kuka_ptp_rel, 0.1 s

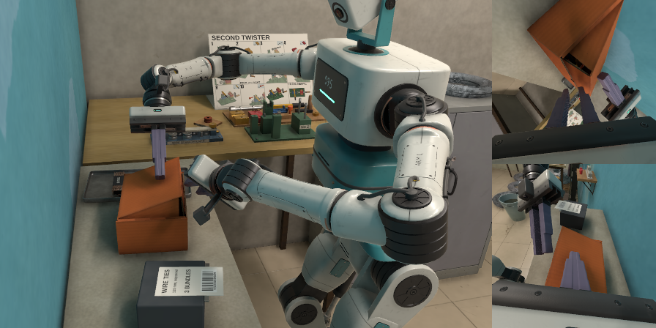R joints 82 32 -82 82 -58 55 -52, 533 31 134, 0 79 -61, 100 0 0, 0. L joints 77 63 -90 118 -64 26 93, 456 58 113, 26 -84 -47, 78 -10 62, 22. Torso joints 342. Base. Camera 532 988 610, -18 -89 -43, -98 18 4

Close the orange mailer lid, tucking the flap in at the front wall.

R: PTP_REL {A1 -0.41, A2 0.38, A3 -0.44, A4 0.93, A5 -0.80, A6 -0.93, A7 0.38}
L: PTP_REL {A1 -2.78, A2 4.14, A3 2.87, A4 0.91, A5 4.99, A6 1.55, A7 -7.32}
L: GRIP(47.5)
